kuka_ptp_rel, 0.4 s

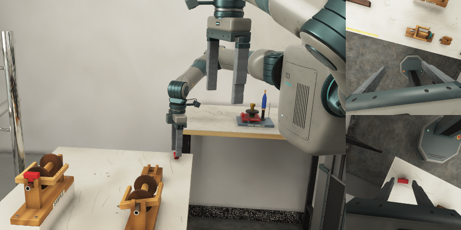R joints 87 80 -108 130 -104 74 49, 403 -422 888, 0 0 -100, -4 100 0, 62. L joints 121 44 -81 120 -54 104 -91, 424 199 1278, 0 0 -100, 13 -99 0, 128. Torso joints 746. Base. Camera 697 1009 1461, -18 -94 -28, -98 18 3

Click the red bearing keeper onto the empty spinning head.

R: PTP_REL {A1 0.20, A2 -0.48, A3 -1.75, A4 -0.41, A5 -0.95, A6 -1.28, A7 0.40}
L: PTP_REL {A1 0.08, A2 -0.03, A3 0.03, A4 -0.06, A5 0.08, A6 0.06, A7 0.01}
